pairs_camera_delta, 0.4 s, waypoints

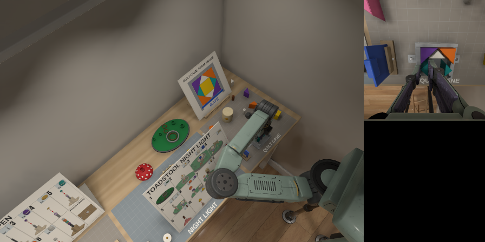R 370 79 1145, 11 50 86, 72 -64 28, 16. Base. Camera 1119, -11 -50 -86

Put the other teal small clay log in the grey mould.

position x=+0 y=+0 z=+1 grip=+15 | base forward=+0 left=+0 turn_left=+0.0
